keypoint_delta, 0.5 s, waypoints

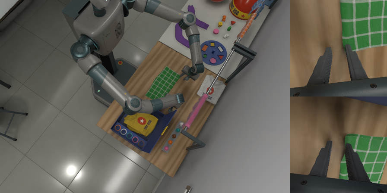R 181 1558 435, -23 96 16, -81 -28 52, 30. L 328 1557 655, -23 96 14, -81 -27 52, 30. Base. Camera 1586, 1 95 30, 100 -1 0

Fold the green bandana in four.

R495455507511501504501505487 L471453516520512477523500497 B500500500
